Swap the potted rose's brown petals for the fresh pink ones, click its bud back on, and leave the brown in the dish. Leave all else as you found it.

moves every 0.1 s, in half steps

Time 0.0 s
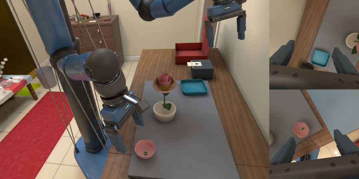C536 R485603340517598495450504413094e427566403 L573567410517597482402517498094e509544468

hold
B498498500
B491492500
B483485500
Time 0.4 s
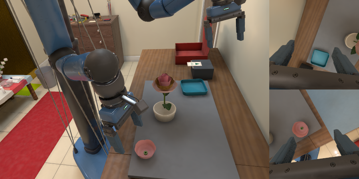C536 R483604340516599495450504413094e425566402 L572567409517597482401517498094e507544467

B476478500
B471474500
B467471500
B467471500
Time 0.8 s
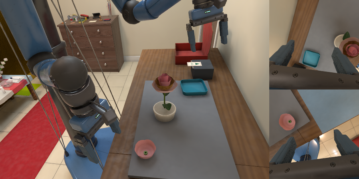C536 R465603333517598495450504413094e409566397 L553567402518597482402518498094e491544461

B470473501
L505502503 B475477501
B481482500
B488489500
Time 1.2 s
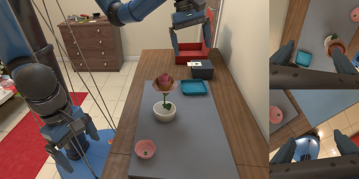C536 R453603328517598495450504413094e395566391 L541566398518597482402518498094e476544456

hold
hold
hold
hold
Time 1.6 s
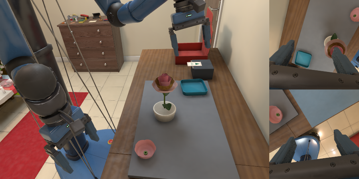C536 R452604328517598495450504413094e393566391 L540567398518597482402517498094e475544456

hold
hold
hold
hold
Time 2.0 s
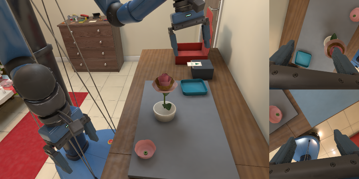C536 R452604328517598495450504413094e393566391 L540566398518597482402518498094e475544456

hold
hold
R510496511499496497460 L494504510496500500460
R518492520499492494460 L483506520491498499460
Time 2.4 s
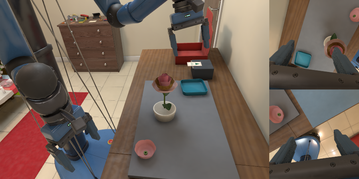C536 R454603330518598495452505412094e393566391 L539567399518596480402518497094e474545457

R532486539496486491460 L470514538482496498460
R547480557495480485500 L457520554473496498500
R557478571494474482460 L449524567469494497500
R566476576494472480500 L445526574466494498460
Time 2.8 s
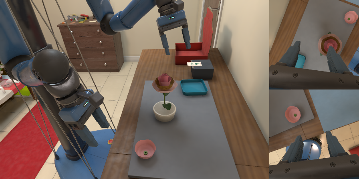C536 R465599342529595495468505405050e390567395 L530572411521590462402518490060e463557471

R568474577494470480500 L443528573464494497460
R568474577495470481500 L445528570464494497462
R568474577496472479500 L446528565466492498500
R567474579498474477500 L448532562467492496500
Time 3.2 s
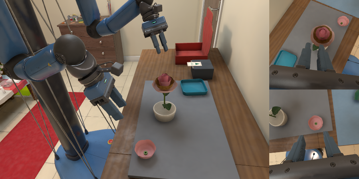C536 R480593360544590499490504401046e388566396 L517578427526576440404517480016e440566490

R568474580499474478500 L452540555467490496500
R568474580499474478500 L456546548466488498500
R570474581499476478500 L464556536466488498500
R570474581501478479500 L473568521469486497500
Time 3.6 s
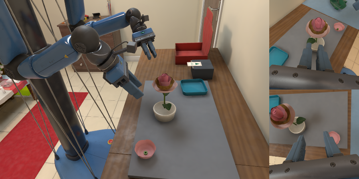C536 R495588378557582508509503400046e389567395 L508589436533558425406512467016e414565499

R567472579501478479500 L484580499472482497500
R566474576501480479500 L493588481475480499500
R565474573503480480500 L499588471480480502500
R562474571504482482500 L507582466483482501500
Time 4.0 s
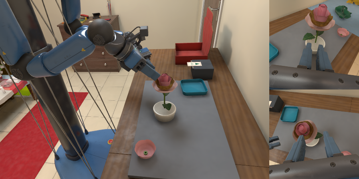C536 R509582394567572518525502403046e395566394 L507608432545544422412505452016e407563502

R555478567504484482500 L507574466486484501500
R549480558503484483500 L507564469488486500500
R536484541502488489500 L505546477491492499500
R520490524501494494500 L501528487494494501500
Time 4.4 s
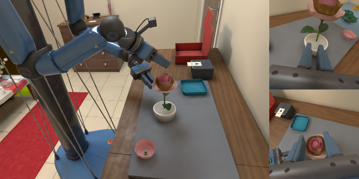C536 R519578406571565526534500406046e401566394 L509621427551538423417500445016e413564503

R510494511500498496500 L500512493
R501498503
hold
hold
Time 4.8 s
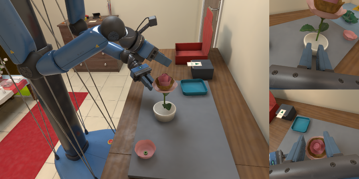C536 R519578406572564526535500406046e401566394 L508622426552538423417500444016e414565503

R500510500 L501506494
R503522499 L505516484500502500500
R503538499 L509528470500504500500
R502550501 L512536461
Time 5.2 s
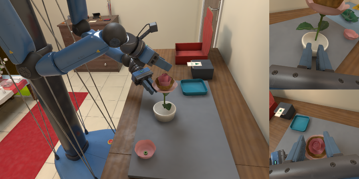C536 R519584406572564526534500406046e400566394 L510626421551537422416500445016e418565502

R503552502 L516534456500502500500
R503546502 L520524456
R502532501 L521516462
R502520501500500500476 L519514469
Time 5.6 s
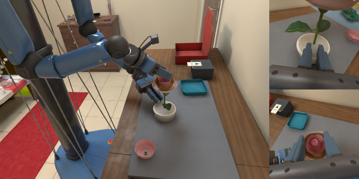C536 R520593407572564526534500406046e399566395 L514631412550537422416500446016e428566497

R502512501 L511514483
L503514495
L499508502
hold
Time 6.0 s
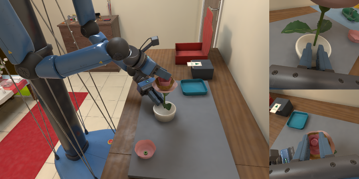C536 R521594407572564526534500406025e399566395 L515633411551537422416500446016e431566494

hold
R500500500500500500495 L499508502
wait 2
R500494500
R500488500
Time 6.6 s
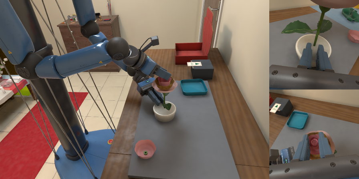C536 R521594407572564526534500406025e399566395 L515633411551536422416500446016e431567494

R500480500
R498478499
R501472498
R503466499
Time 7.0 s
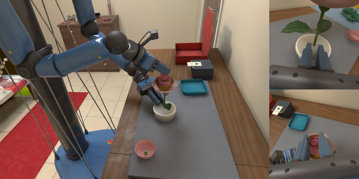C536 R520588407572564526534500406025e400566395 L515633411551536422416500446016e431566494

R503468499
R503474499
R501486498
R500496500
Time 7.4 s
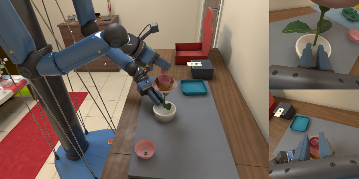C536 R520583407572564526534500406025e401566394 L515633411551536422416500446016e431566494

hold
hold
R496494491500502500500 L497498505
R490486478500506500500 L494488510
R481474455500510500500 L481480526
